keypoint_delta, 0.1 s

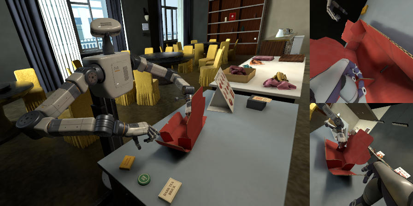R -63 443 592, 37 92 14, 86 -40 32, 73, tips 15 -7 124, 19 101 125, 4 60 113, -11 43 98, -20 36 80. L 220 556 915, 37 90 -22, 43 4 90, 0, tips 17 -36 105, 20 -51 106, 7 -45 63, -10 -43 56, -22 -42 51. Base. Camera 597, -3 40 92, 100 8 0

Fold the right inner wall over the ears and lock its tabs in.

R503501499478510493519491508t500495499i502505498m500540512r498562524l492563525 L503512500499502507496502499t504479487i504519486m500500500r500501500l501501501 B500500500
